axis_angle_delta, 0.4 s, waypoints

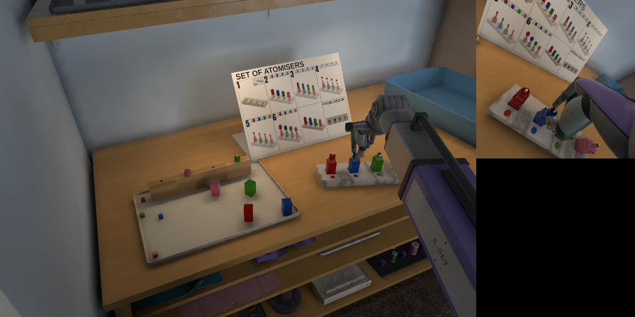R 572 -457 894, 0 0 -100, 76 -65 0, 8, tips 15 31 122, 15 68 123, 6 38 89, -9 33 81, -18 34 71. Base. Camera 170 331 1466, 63 -52 -57, -66 -75 -5

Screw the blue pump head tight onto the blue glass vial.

position: 0.0 0.0 -0.1; gripper: 0.0; thumb: -1.5 0.7 0.0; index: 1.4 -0.8 0.0; middle: 0.0 0.1 0.0; ring: 0.0 0.0 0.0; little: 0.0 -0.1 -0.1
base: -0.1 -0.1 0.0
